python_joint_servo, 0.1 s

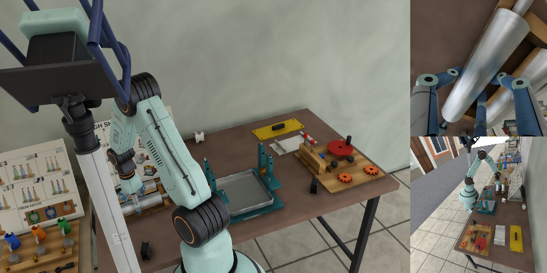R joints -26 25 119 -8 28 26, 356 185 46, -1 0 -100, 99 11 -1, 45, tips 0 -41 147, 17 19 143, -18 18 143. Torso joints 251. Base. Camera -629 100 978, 80 -18 -57, -29 -95 -10
arm.servo_j([-0.448, 0.438, 2.083, -0.136, 0.485, 0.452])
arm.gripper.move(0.045)
arm.move_thumb(0.000, -0.041, 0.147)
arm.move_index(0.017, 0.019, 0.143)
arm.move_middle(-0.018, 0.018, 0.143)
torso.move(0.251)
base.move(0.000, 0.000, 0.000)

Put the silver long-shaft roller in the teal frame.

arm.servo_j([-0.448, 0.350, 2.075, -0.113, 0.581, 0.426])
arm.gripper.move(0.030)
arm.move_thumb(0.000, -0.016, 0.140)
arm.move_index(0.007, 0.004, 0.137)
arm.move_middle(-0.008, 0.004, 0.136)
